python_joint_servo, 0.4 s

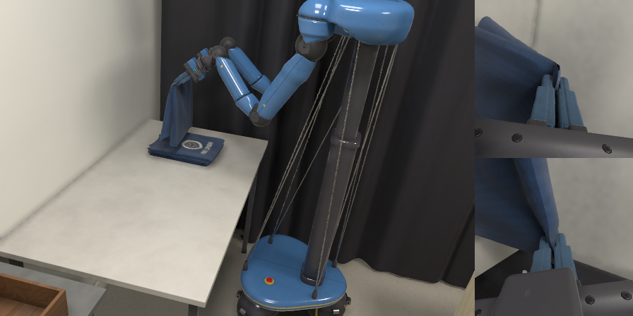R joints -10 24 110 -2 -84 -88, 679 -119 407, 76 10 -64, 64 9 77, 7. L joints -19 22 113 -20 -88 -71, 649 100 407, 76 10 -64, 64 9 77, 7. Torso joints 812. Base. Camera -85 1723 945, 22 -86 -45, -95 -30 10
right.servo_j([-0.172, 0.415, 1.918, -0.034, -1.459, -1.543])
right.gripper.move(0.007)
left.servo_j([-0.332, 0.385, 1.968, -0.348, -1.536, -1.245])
left.gripper.move(0.007)
torso.move(0.812)
base.move(0.000, 0.000, 0.000)

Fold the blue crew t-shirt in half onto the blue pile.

right.servo_j([-0.156, 0.445, 1.864, -0.022, -1.434, -1.556])
right.gripper.move(0.005)
left.servo_j([-0.329, 0.421, 1.905, -0.347, -1.511, -1.239])
left.gripper.move(0.006)
